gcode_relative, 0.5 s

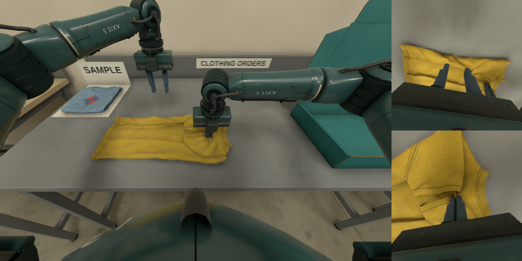R 451 -49 22, 18 -1 -98, 1 -100 1, 3. L 570 130 136, -3 0 -100, 1 -100 0, 36. Base. Head 0 45. Camera 111 0 380, 71 0 -71, 0 -100 0

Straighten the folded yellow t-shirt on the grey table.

T1 G91 G1 X7.7 Y5.4 Z17.8 A0.0 B0.0 C0.0 S1.7
